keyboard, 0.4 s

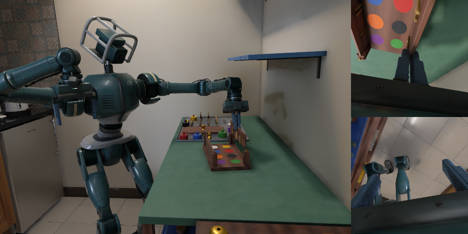R -352 173 822, 0 100 0, -80 0 -60, 110. L 269 301 1066, 1 93 -37, 100 0 2, 5. Base. Camera 443, -1 22 98, 100 5 0

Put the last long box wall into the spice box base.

L> d3 f8 e1 x5
